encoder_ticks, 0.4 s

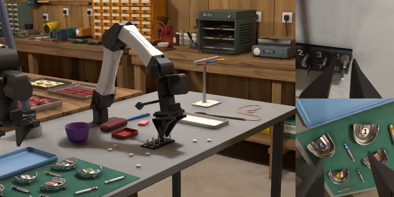R joints 0 22 78 77 89 0, 399 -295 119, 5 2 -100, -2 100 2, 75. L joints -3 20 104 45 89 -1, 413 315 18, 20 0 -98, -2 100 -1, 27. Camera 1638 -897 549, -71 66 -22, 68 73 -2
2054,2298,2933,2929,3061,2043,75,2018,2275,3226,2561,3063,2033,27

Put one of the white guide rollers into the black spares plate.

2054,2298,2933,2929,3061,2043,75,2018,2274,3215,2591,3063,2033,28
